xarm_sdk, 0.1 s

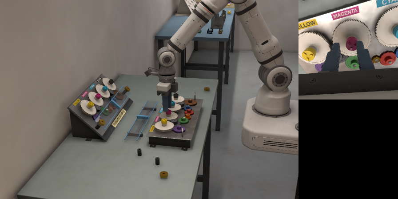R 488 155 111, 0 0 -100, -13 -99 0, 28. Base. Camera 105 1619 823, 28 -87 -41, -96 -29 -3
arm.set_servo_cartesian([488.0, 154.5, 110.8, -179.9, 0.2, -7.3])
arm.set_gripper_position(215)
base.move(0.0, 0.0, 0.0)

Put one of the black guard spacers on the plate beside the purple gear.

arm.set_servo_cartesian([497.7, 195.6, 123.2, -179.9, 0.2, -6.0])
